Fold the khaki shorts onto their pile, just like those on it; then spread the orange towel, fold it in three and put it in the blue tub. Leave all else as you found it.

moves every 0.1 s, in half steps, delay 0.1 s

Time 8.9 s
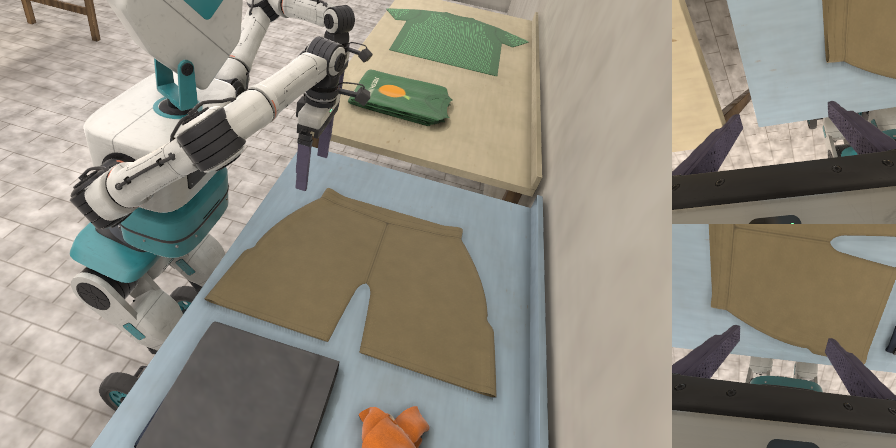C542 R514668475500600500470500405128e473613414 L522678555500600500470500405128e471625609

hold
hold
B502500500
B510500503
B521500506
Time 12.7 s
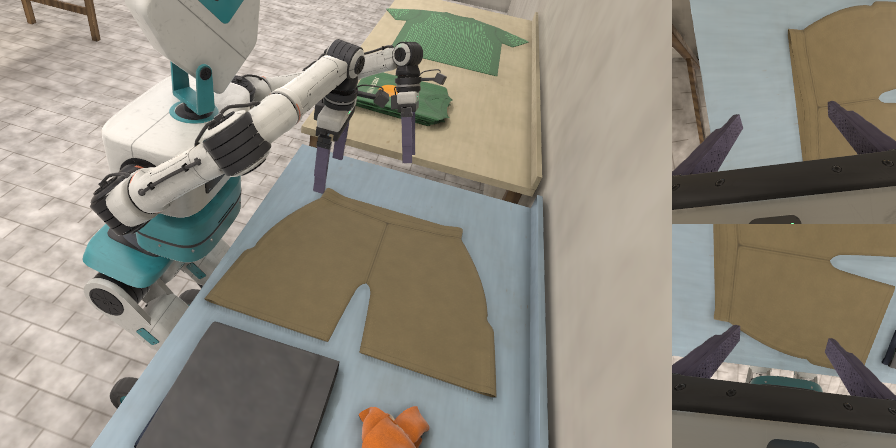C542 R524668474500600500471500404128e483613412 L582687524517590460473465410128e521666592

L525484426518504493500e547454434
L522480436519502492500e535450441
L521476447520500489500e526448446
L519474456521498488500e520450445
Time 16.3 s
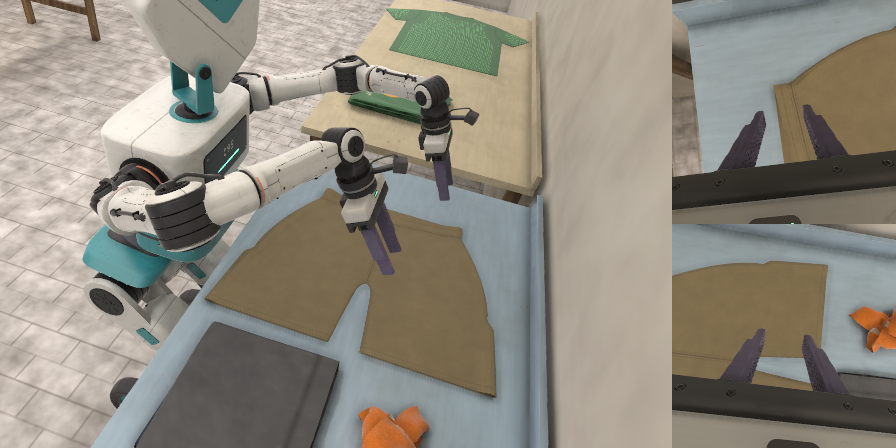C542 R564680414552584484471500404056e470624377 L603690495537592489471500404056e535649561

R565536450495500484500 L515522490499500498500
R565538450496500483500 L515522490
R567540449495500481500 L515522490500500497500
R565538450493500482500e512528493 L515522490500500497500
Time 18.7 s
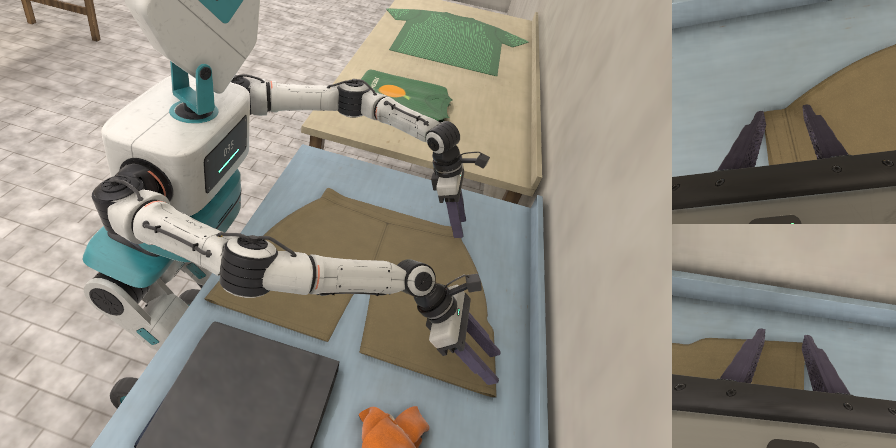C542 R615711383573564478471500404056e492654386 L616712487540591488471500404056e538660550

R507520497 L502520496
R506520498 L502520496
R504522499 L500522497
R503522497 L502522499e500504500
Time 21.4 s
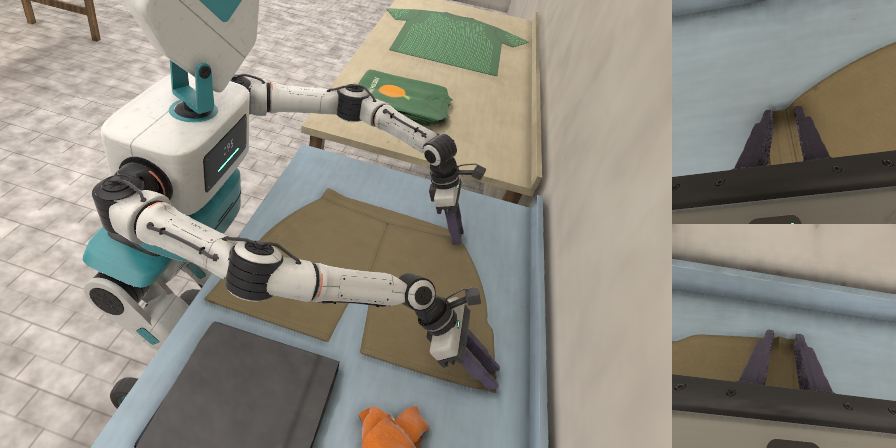C542 R616717383574564478471500404025e494659388 L616718486541590488472500404024e538663550

R500506500501500502491 L500508500501500502491
hold
R500506497500500500492 L501508502501500502493
hold
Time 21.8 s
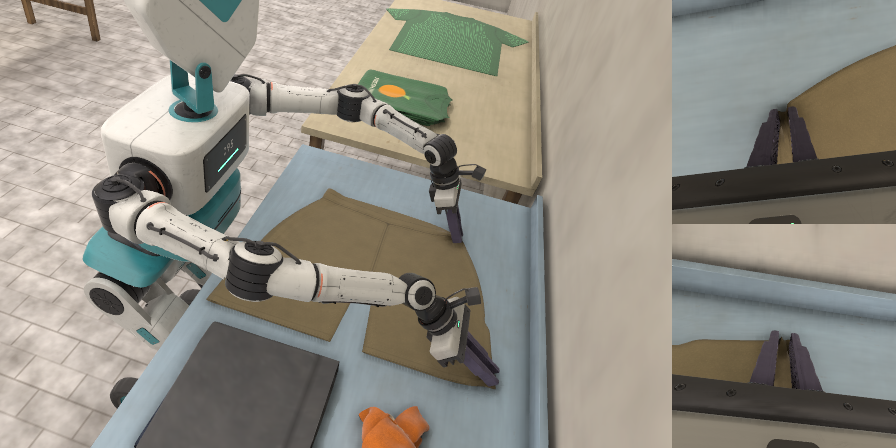C542 R616717383574564478472500404011e494659388 L616718486541590488471500404011e538663549

R500506497500500503496 L503508503500500500495
hold
L501508504501500502496
L501508504501500502500
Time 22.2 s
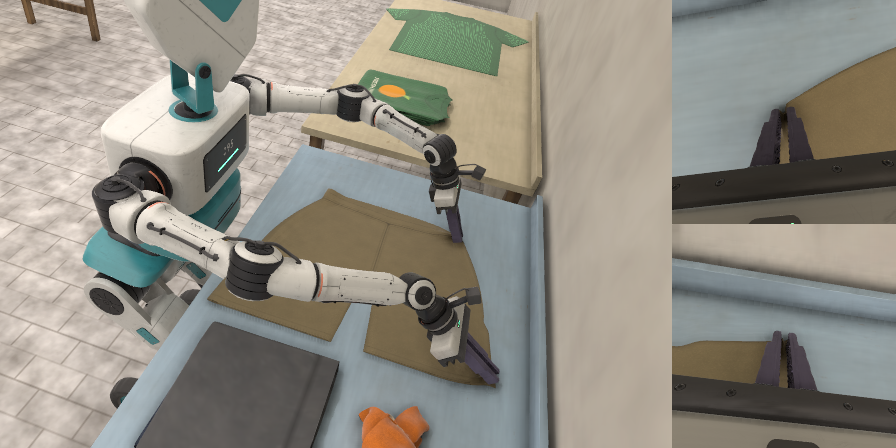C542 R616717383574564479472500404009e494659388 L616718486541590487471500404011e538663550

R499506496500502500496
hold
hold
hold
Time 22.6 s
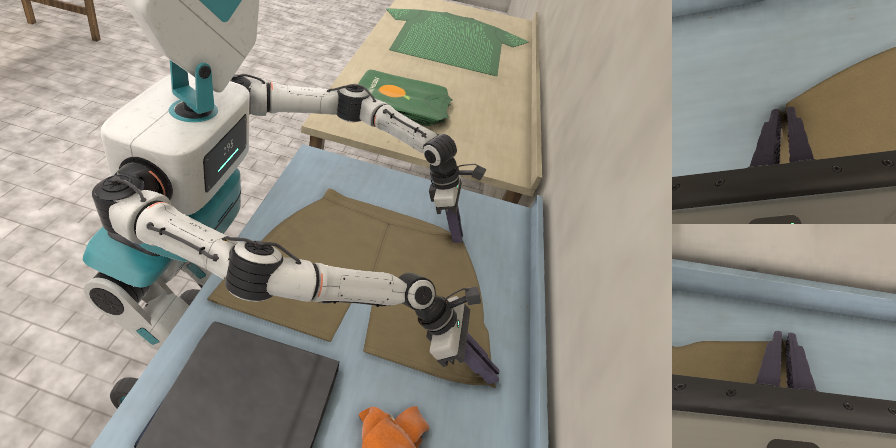C542 R616717383574564478472500404008e494659388 L616718486541590487471500404011e538663550

R499506496498500501497
R499506496498500501497
R499506496501500502497
hold
R501506494498502501497
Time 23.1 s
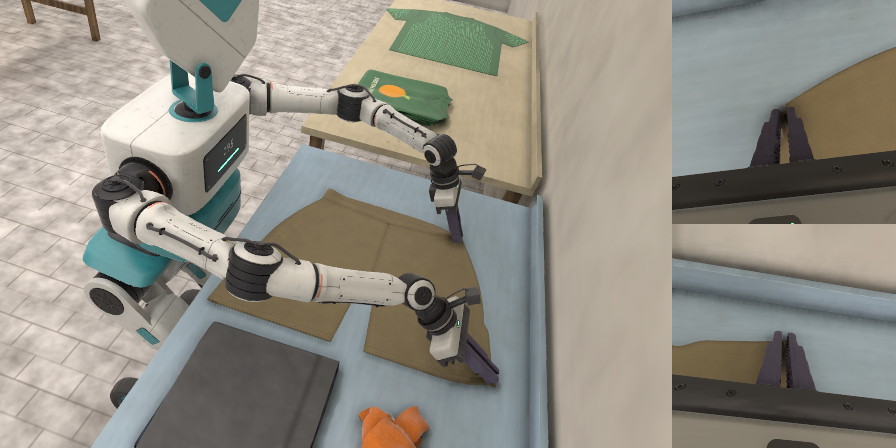C542 R616717383574564479472501404007e493659387 L616718486541590487471500404011e538663550

R501506494498502501500
R499506496500502500497
hold
R501506494500500503500
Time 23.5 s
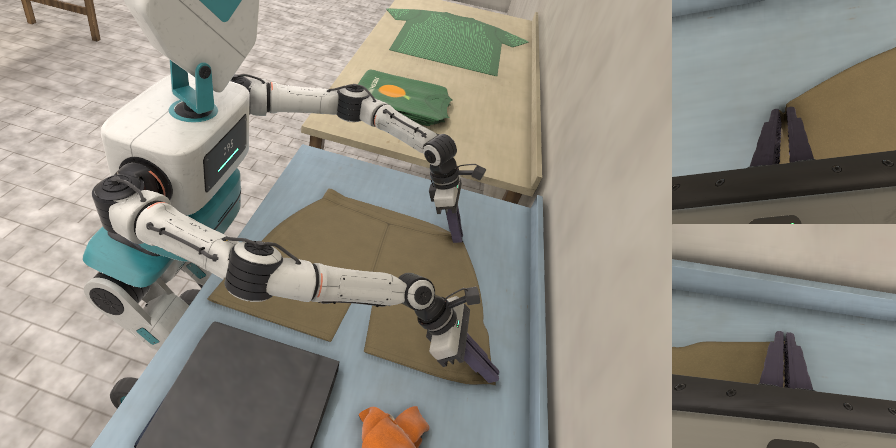C542 R616717383574564479472501404003e493659387 L616718486541590487471499404011e538663550

hold
R499506496498500501497
hold
hold
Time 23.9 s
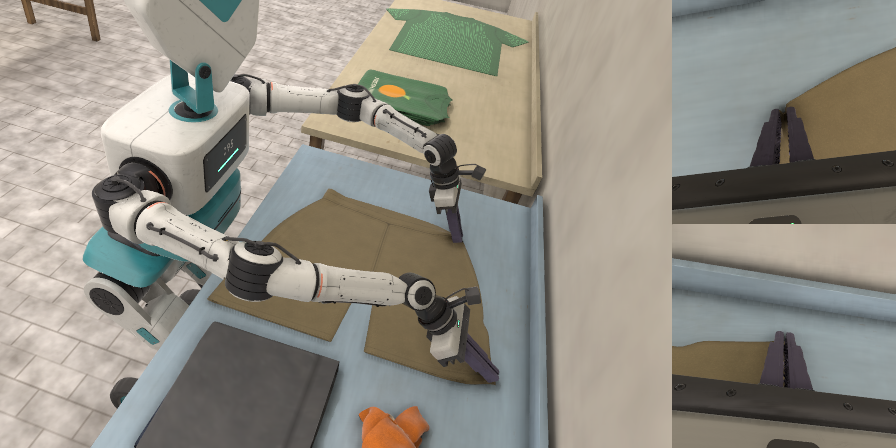C542 R616717383574564479472500404003e493659388 L616718486541590487471499404011e538663550

hold
R499494498 L500500500
R497480503 L497490497502500499500
R493462508500502500500 L493476495499500496500
R489448514 L491466492
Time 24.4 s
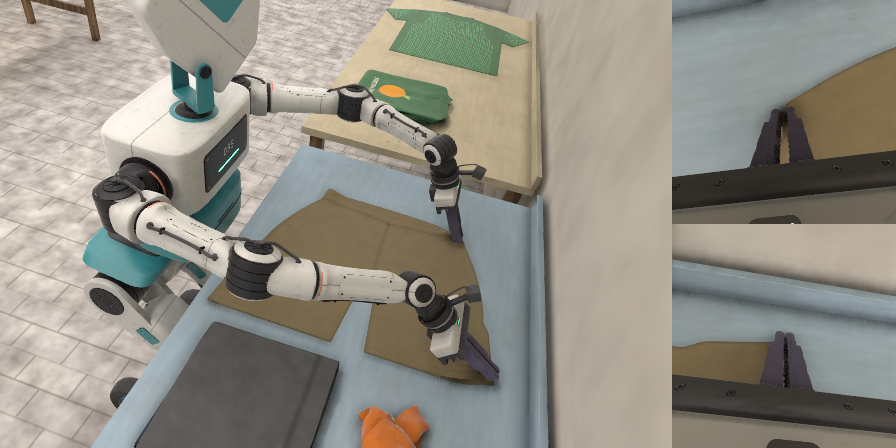C542 R616714384574564479472500404003e493656387 L616716486541590488471500404010e538662550

R487442516 L491466492499500496500
R484444513 L492472493498500494500
R483444511 L493476498498500494500
R480444511 L492476499498500494500
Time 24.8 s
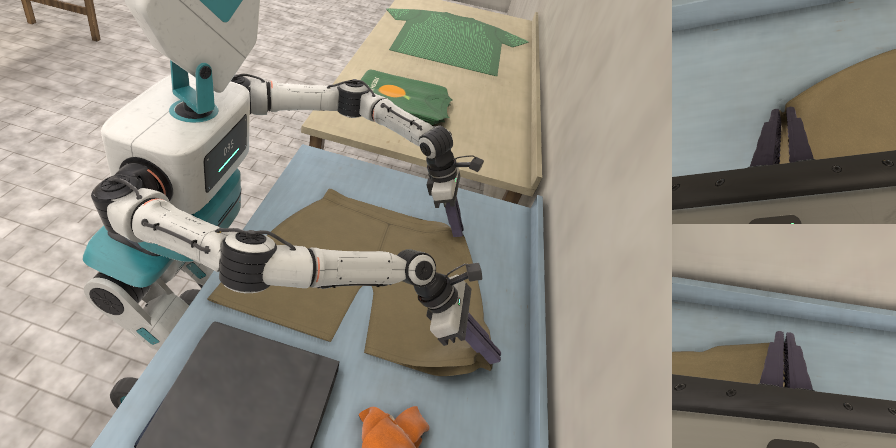C542 R612702387574564478471500404003e490648384 L614709484545588486471500404010e538660553

R479444509 L490476500498500494500
R479446506 L490478503498500494500e497488518
R478446508 L488480502499500496500e494484518
R475448507e479466494 L490480503499500496500e497490515
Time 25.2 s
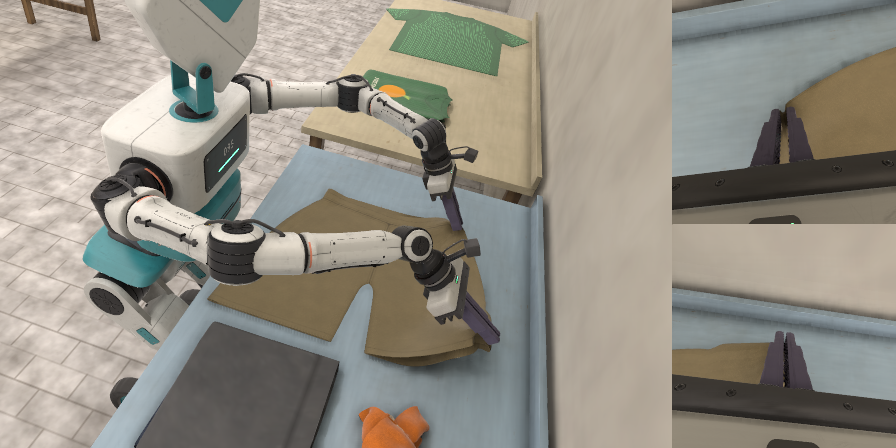C542 R608689389574564478472500404003e486642382 L611704484549586485471500404010e537657556

R473448509 L488478502498500494500
R472450510 L490480503498500494500
R470454511 L490480503498500494500
R468456511 L487480503498500494500
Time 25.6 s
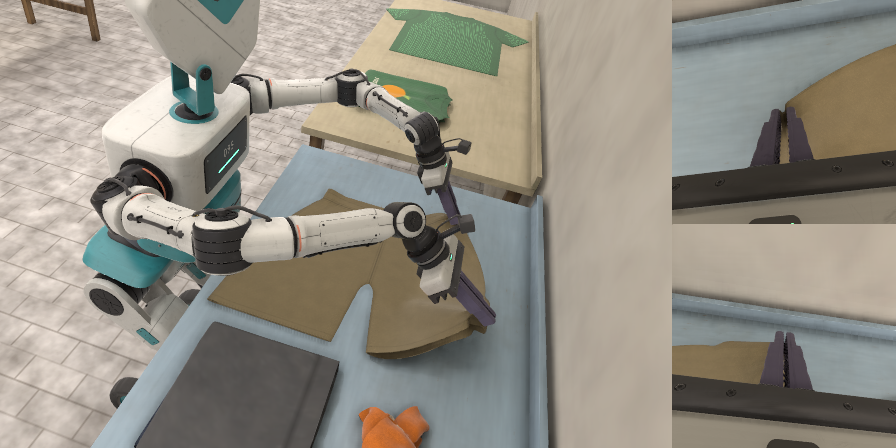C542 R601677391574564478472500404003e481635380 L609699485553583483471499404010e536656560

R465458510 L487480503498500494500
R462458510 L485480504499500493500
R460458511 L485480504499500493500
R459460513 L484480505498500494500
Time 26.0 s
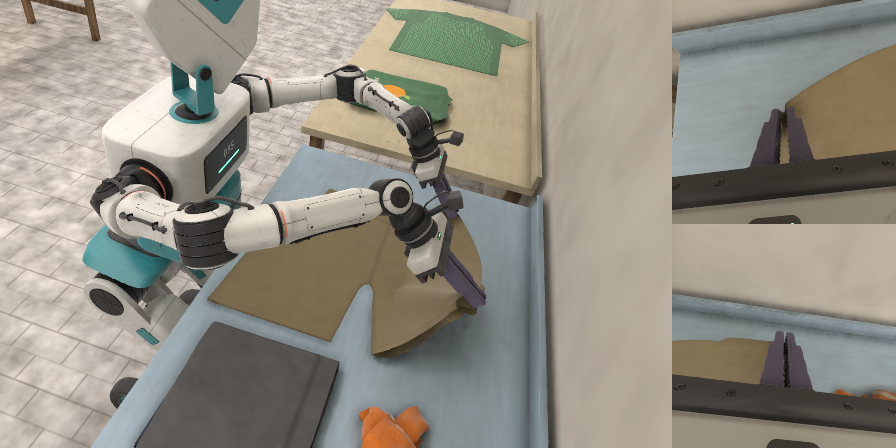C542 R594669393574564478472500404003e475630377 L606695486557580483471500404010e535655564

R454462514 L484482505499500496500
R453464512 L484482505499500496500
R462472510 L488484504499500496500
R473480509 L491490505499500496500
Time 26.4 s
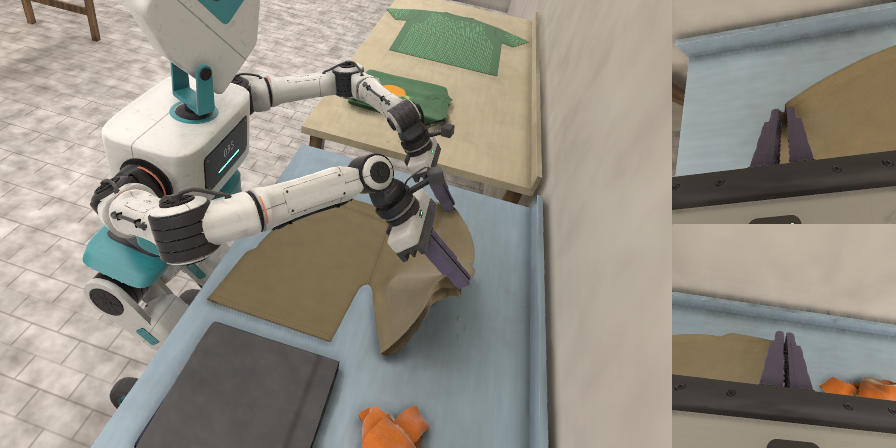C542 R584660396574564478472500404003e468626374 L602691487560578482471500404010e534654567

R487492503
hold
L499500498
hold
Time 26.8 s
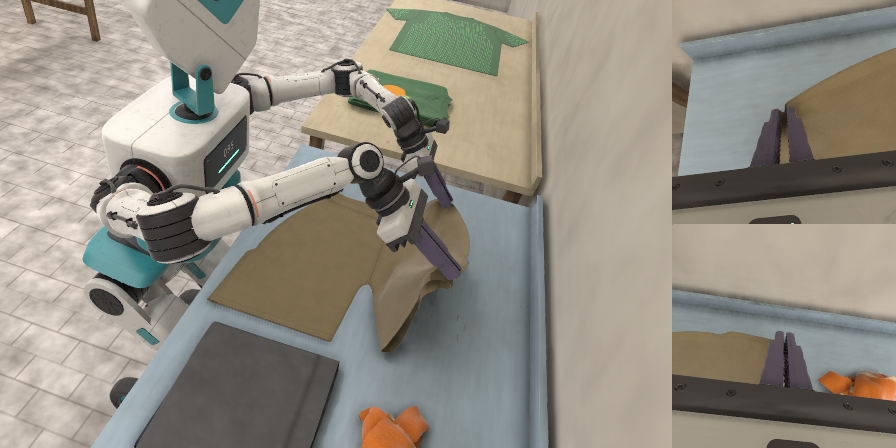C542 R581659397574564478472500404003e467625374 L602690487562577481471500404010e533654568

hold
hold
hold
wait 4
R500498500
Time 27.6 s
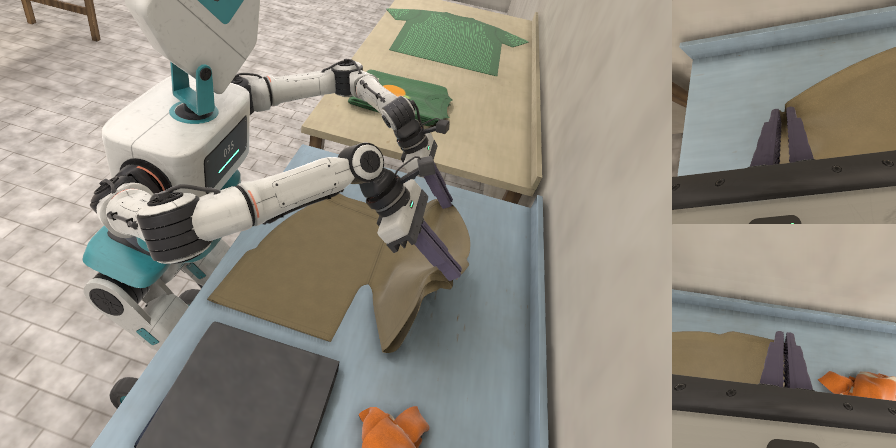C542 R582659397574564478472500404003e467625374 L602690487561577481471500404010e533654568

hold
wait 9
B494500500
B482500500
B469500500
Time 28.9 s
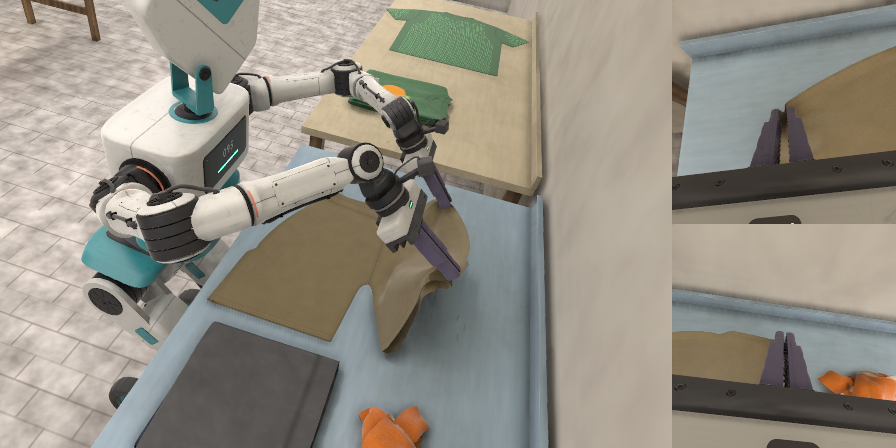C542 R577659398573564478471500404003e464625375 L597691488561577481471500404010e530654569

B457500499
B448500499
B442500499
B439500499
